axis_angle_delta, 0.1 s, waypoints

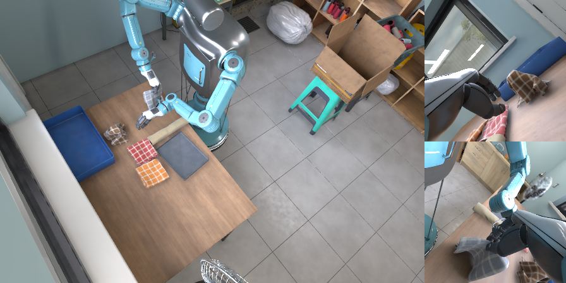R 391 -21 133, -1 3 -100, 4 100 3, 0, tips 15 35 125, 23 49 125, 5 51 125. L 566 110 82, 67 5 -74, -74 -6 -67, 18, tips 15 -30 124, 21 -63 125, 4 -63 125. Base. Camera 932 908 1505, -39 -31 -87, -78 61 13

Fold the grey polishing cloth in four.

right position: 0.0 -2.0 -1.3; rotation: 0.99 -0.14 0.00 4.0; gripper: 0.0; thumb: 0.2 2.6 -1.0; index: -0.4 -1.4 -0.7; middle: 0.0 -0.7 -0.4
left position: 0.0 0.0 0.0; gripper: 1.9; thumb: 0.0 0.0 0.0; index: 0.0 0.0 0.0; middle: 0.0 0.0 0.0
base: 0.1 0.0 0.0
